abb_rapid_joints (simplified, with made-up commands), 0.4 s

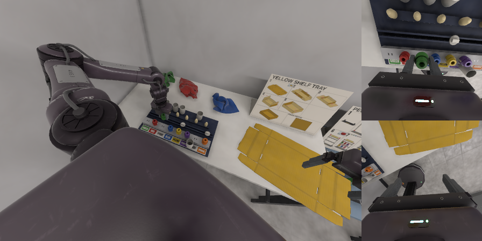R joints -45 134 48 112 -72 24 149, 452 -238 1140, 0 0 -100, 0 -100 0, 110. L joints 85 87 -113 109 -63 -9 130, 341 426 922, 0 -1 -100, 35 -94 1, 37. Torso joints 844. Base. Head 44 57. Camera 105 50 1542, 39 38 -84, 69 -72 0
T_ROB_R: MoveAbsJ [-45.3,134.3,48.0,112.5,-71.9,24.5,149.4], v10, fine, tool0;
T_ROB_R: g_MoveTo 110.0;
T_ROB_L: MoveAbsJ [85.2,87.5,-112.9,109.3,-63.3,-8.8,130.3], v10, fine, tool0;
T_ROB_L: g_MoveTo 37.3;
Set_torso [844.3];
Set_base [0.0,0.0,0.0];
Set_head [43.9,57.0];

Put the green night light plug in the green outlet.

T_ROB_R: MoveAbsJ [-45.4,134.4,48.0,112.3,-71.8,24.5,149.4], v10, fine, tool0;
T_ROB_L: MoveAbsJ [81.7,99.1,-112.6,104.8,-59.6,-6.1,114.4], v300, fine, tool0;
T_ROB_L: g_MoveTo 27.9;
Set_base [0.0,0.1,0.0];
Set_head [43.8,57.0];
